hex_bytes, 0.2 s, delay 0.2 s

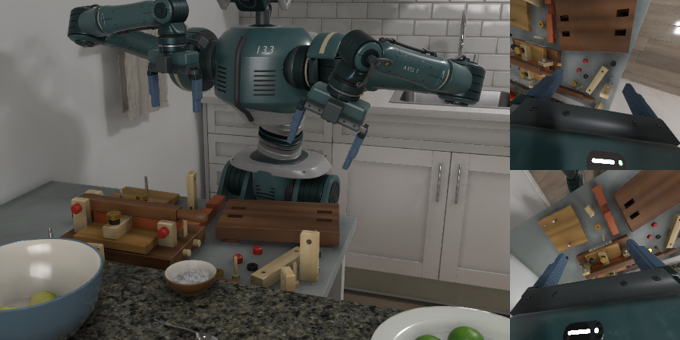R -184 259 1281, 0 100 0, 86 0 -52, 110. L 124 309 1067, -31 93 19, 88 35 -32, 110. Base. Camera 543, 0 31 95, 100 1 0

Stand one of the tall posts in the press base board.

8008008008008008000007E17777DD756803897000800800800
